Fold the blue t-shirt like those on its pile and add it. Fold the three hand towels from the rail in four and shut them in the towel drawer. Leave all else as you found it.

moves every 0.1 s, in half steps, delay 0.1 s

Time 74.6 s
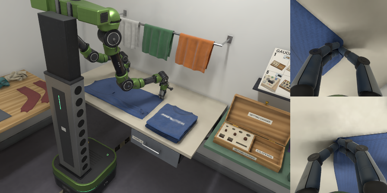C532 R557755662496600494449493414000t500491646i512506647m488507647e477692604 L468755754497600495551506586000t500509645i512495646m488494646e399678685

Rt500505498i500496498m500494498 Lt500495500m500501500
Rt500512495i500491496m500489496
Rt500517492i500487494m500485494 Lt500492497i500505498m500506498
Rt500518491i500486493m500485493 Lt500487493i500510495m500512495
Lt500483490i500513493m500515493
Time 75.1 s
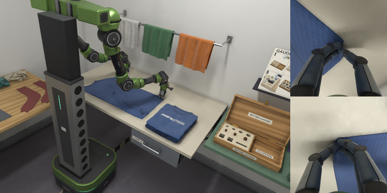C532 R557754663496600494449493414000t500492646i512505647m488506648e477692604 L468755755497600496551505586000t500507647i512497647m488494647e399678685

Ri500487494 Lt500484491i500512494
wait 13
R497500497 L494494495
R497496497 L492480491
R494488495 L486462483503500500500
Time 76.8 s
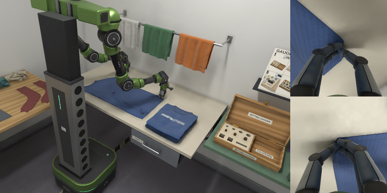C532 R557754663496600494449493414000t500492646i512505647m488506647e477692604 L468754754497600495550506586000t500506646i512500646m488495647e399678685

R494480492501500498500 L482444474
R491472489503500497500 L476434466504500498500
R489472488504500495500 L473434464503500497500
R492478491 L479454472
